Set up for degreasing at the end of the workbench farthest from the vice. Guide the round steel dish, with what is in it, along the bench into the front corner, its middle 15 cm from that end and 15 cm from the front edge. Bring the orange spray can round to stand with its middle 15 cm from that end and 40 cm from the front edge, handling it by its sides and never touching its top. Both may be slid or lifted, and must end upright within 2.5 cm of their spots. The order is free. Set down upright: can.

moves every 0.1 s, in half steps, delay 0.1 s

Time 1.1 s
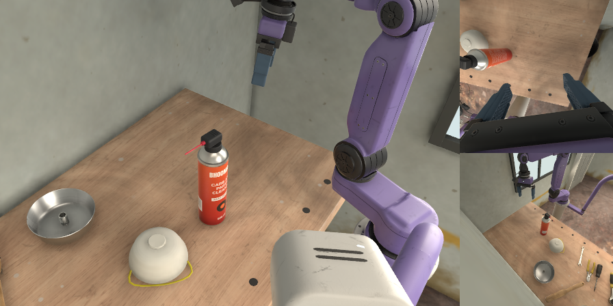C542 R524628455487599492523511597094e570567404

hold
R508508497496496502500
R520520497492490507500
R531536492489480511500
R537552483483472515500
R530560474480466522500
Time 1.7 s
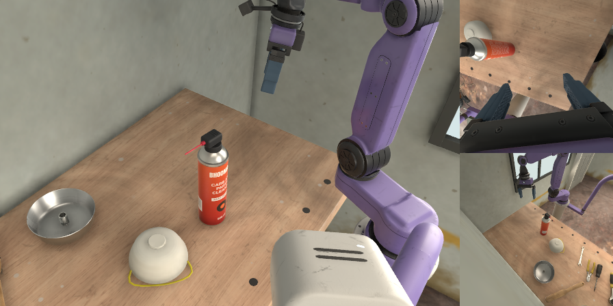C542 R530636453481596481508521597094e573567406

R518564467480464528500
R501564462482464529500
R485560457484466531500
R475554456489468535500
R467548454491468539500
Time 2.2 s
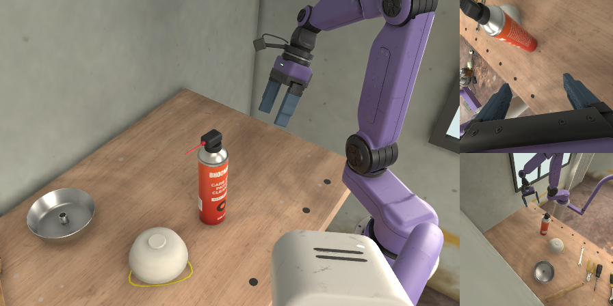C542 R530651443466585459472533590094e574567413

R459542455493472543500
R453540455495476544500
R451540458499480544500
R449538458501482544500
R453534461501486540500
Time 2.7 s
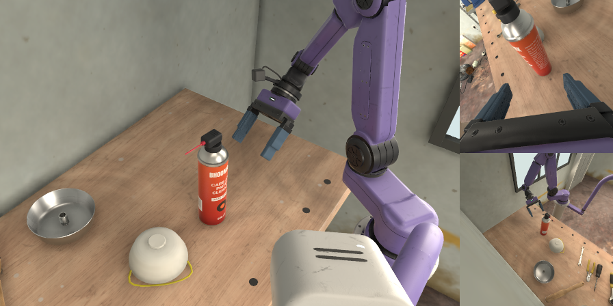C542 R516664429445562444438515577094e564572430

R459530467503492534500
R468524476504494526500
R479518484503496516500
R487512489501498510500
hold
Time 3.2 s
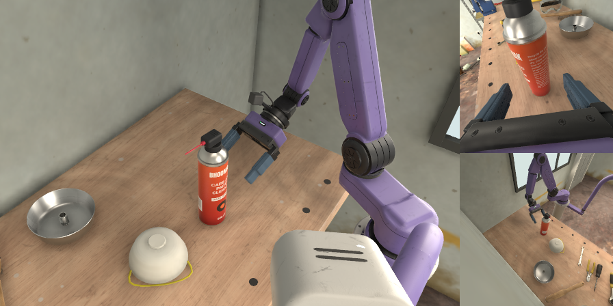C542 R508671423436550442433500574094e555578439

hold
R500500498
R491504491
R478510480
R468512470
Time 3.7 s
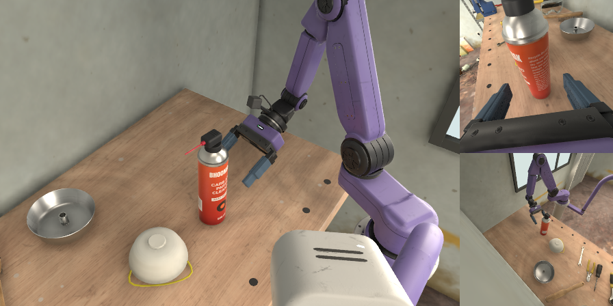C542 R506672420436550442433500574094e552578439

R463512467
R466510470
R472508474
R481504481
R487502489
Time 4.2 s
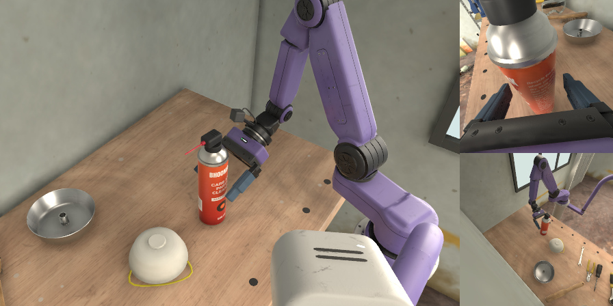C542 R497674413436550442433500574094e543580435

R494502494
hold
R500500500
R500500500500500500460
R500500500500500500460
R500500500500500500460
hold
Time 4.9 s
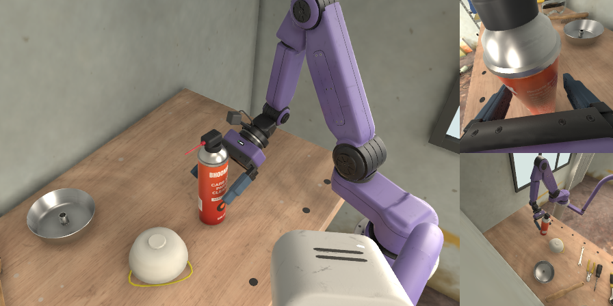C542 R496675412436550442433500574085e542580435

R500500500500500500477
hold
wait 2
R501484508500502500500
R499468520500506500500
R496464548500516500500
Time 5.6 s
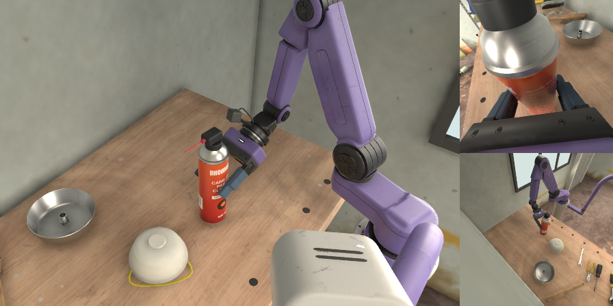C542 R496671414435550443434500575067e545578433

R495470573500526500500
R496484583500532502500
R496494583500534502500
R496498579500534500500
R495498575500534500500
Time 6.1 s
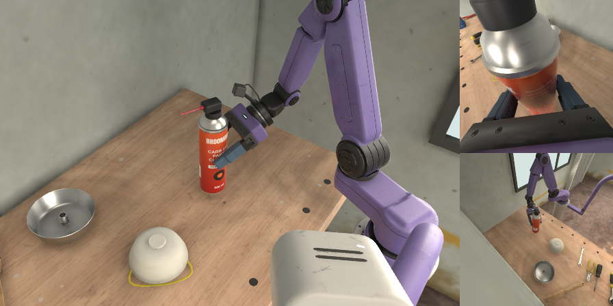C542 R495668433422550462456500590067e552576434

R495500573500534502500
R497500572500534500500
R499498570500534500500
R497498568500534500500
R499500570500534500500
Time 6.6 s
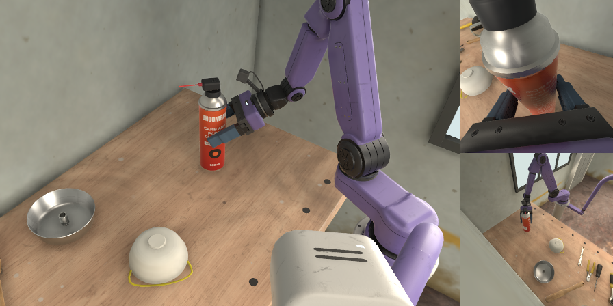C542 R494668454414550489488500599067e555577437

R499498570500534500500
R499498574500534500500
R500498576502534502500
R501500572502532502500
R501502570500528500500
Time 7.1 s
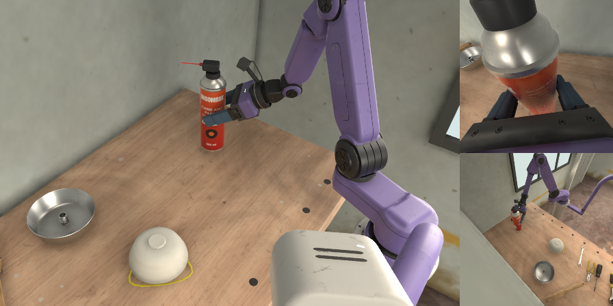C542 R494668476416550520523500597067e554578439

R501504564500524500500
R502506554500520500500
R501508536500514500500
R502510522500508500500
R501506510
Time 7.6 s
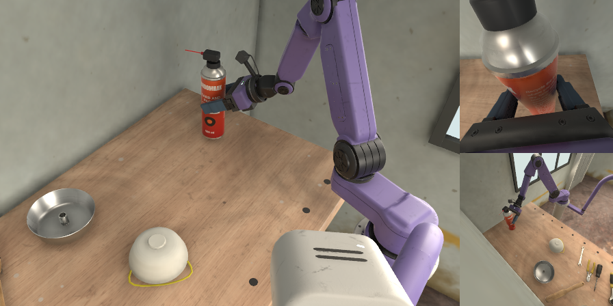C542 R494671489421551534539500592067e551581443

R500502504
hold
hold
R502506500
R502514500
R500514498
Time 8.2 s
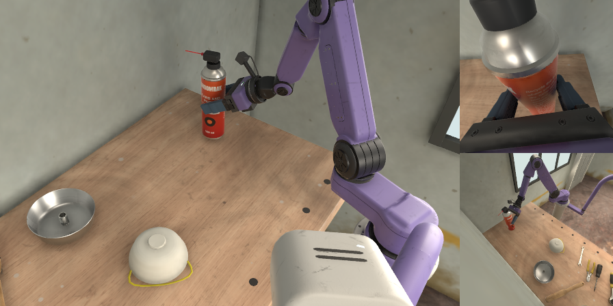C542 R494673490421550534539500592067e551583445

R500510498
R500504500
hold
hold
R500502500500502500527
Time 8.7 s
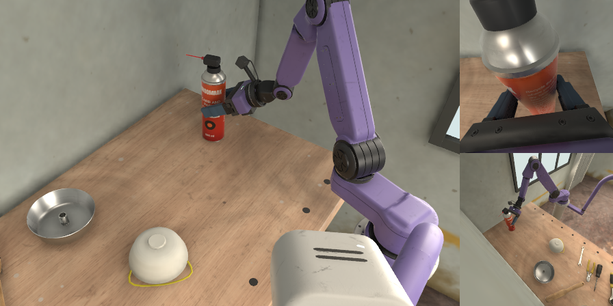C542 R494675490420550534539500592067e550584446

hold
R500502498500500500500
hold
hold
hold
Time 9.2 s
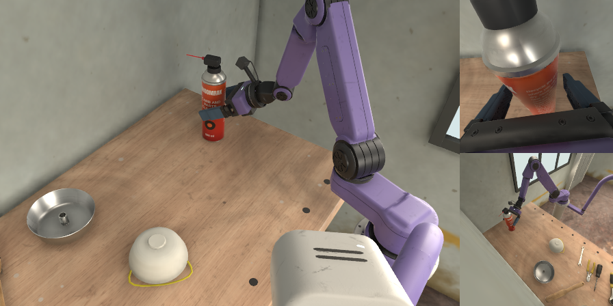C542 R494675489420550534540500592094e550584446

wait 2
R518496493
R541490483
R564484471498496502500
R575480458494490506500
R556482440491484511500
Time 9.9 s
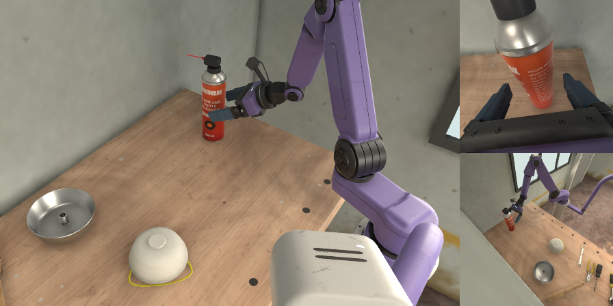C542 R505672484419549532538502593094e560580445

R524490420487478513460
R480498413483476515460
R441504412481476515460
R422506416483478513460
R418506422483480511479
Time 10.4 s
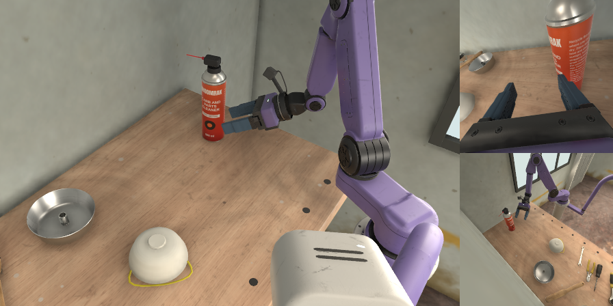C542 R504670465410542511519517597060e559581446

R416504428485484509500
R415504434486488505500
R411504438486492499500
R412504442488496495500
R410504446491502489500
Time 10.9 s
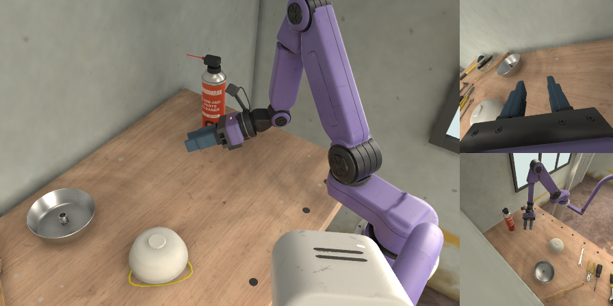C542 R477672443407537491504533594039e535585437

R408504449495506484500
R408504453497510482500
R409506457499514480500e460490423
R409506459502516476500
R409506463504518474500
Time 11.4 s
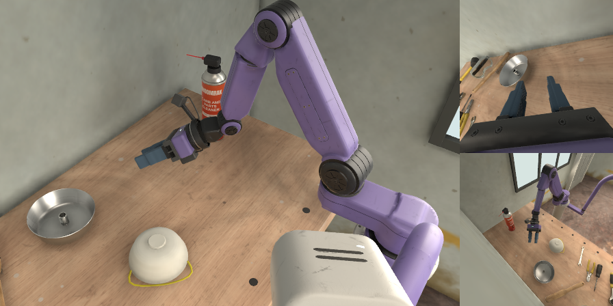C542 R452674430414552497518535592039e522582415

R411508464504518474500
R415516468504518476500
R432526477505516480500
R451536486505510486500e451532461
R470536496503506492500e462532475
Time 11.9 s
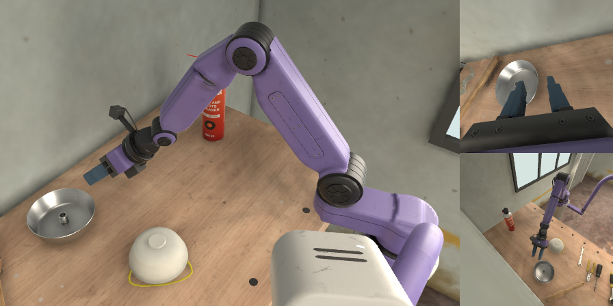C542 R429678421429569512539526588039e509587400

R484528501e475524488
R494516504
hold
R500500502
hold
